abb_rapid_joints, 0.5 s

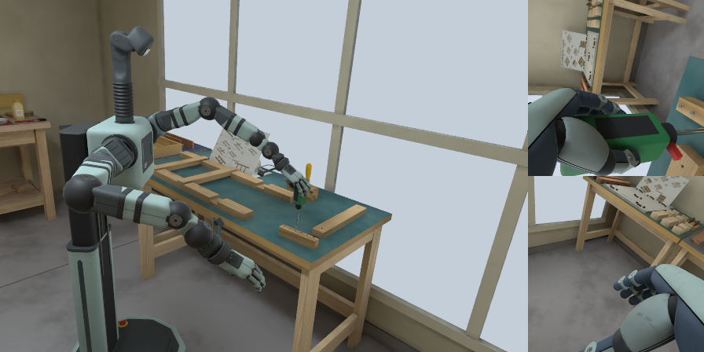R joints 128 86 42 91 35 -4 -50, 515 -477 170, 19 42 -89, 91 -41 0, 77, tips 13 -5 105, 18 84 105, 3 84 106, -11 85 102. L joints 119 -12 2 63 -11 -7 -41, 713 46 222, 41 24 -88, -61 79 -7, 36, tips 9 -21 105, 22 -68 106, 5 -70 107, -12 -93 101. Torso joints 812. Base. Camera 495 -1331 766, 5 94 -33, 100 -3 7
T_ROB_R: MoveAbsJ [128.3,86.2,41.8,91.2,35.1,-3.5,-49.8], vmax, fine, tool0;
T_ROB_R: g_MoveTo 76.9;
T_ROB_R: Set_thumb [13.1,-5.3,104.6];
T_ROB_R: Set_index [17.5,84.0,105.4];
T_ROB_R: Set_middle [2.9,84.5,105.7];
T_ROB_R: Set_ring [-11.0,84.7,102.4];
T_ROB_L: MoveAbsJ [119.4,-12.5,2.4,63.0,-10.5,-6.9,-41.5], vmax, fine, tool0;
T_ROB_L: g_MoveTo 35.7;
T_ROB_L: Set_thumb [9.3,-20.8,105.4];
T_ROB_L: Set_index [22.3,-68.2,106.3];
T_ROB_L: Set_middle [4.5,-70.0,106.7];
T_ROB_L: Set_ring [-11.6,-93.3,100.6];
Set_torso [812.1];
Set_base [0.0,0.0,0.0];

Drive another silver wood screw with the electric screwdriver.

T_ROB_R: MoveAbsJ [128.4,86.3,41.9,91.3,35.1,-3.5,-49.8], vmax, fine, tool0;
T_ROB_R: g_MoveTo 77.2;
T_ROB_R: Set_middle [3.0,85.1,105.6];
T_ROB_R: Set_ring [-11.0,84.8,102.3];
T_ROB_L: MoveAbsJ [119.7,-12.4,2.3,64.4,-10.3,-5.4,-41.4], vmax, fine, tool0;
T_ROB_L: g_MoveTo 20.9;
T_ROB_L: Set_thumb [13.4,-57.4,89.7];
T_ROB_L: Set_index [19.9,-50.1,103.4];
T_ROB_L: Set_middle [3.9,-56.1,104.0];
T_ROB_L: Set_ring [-11.4,-92.5,101.0];
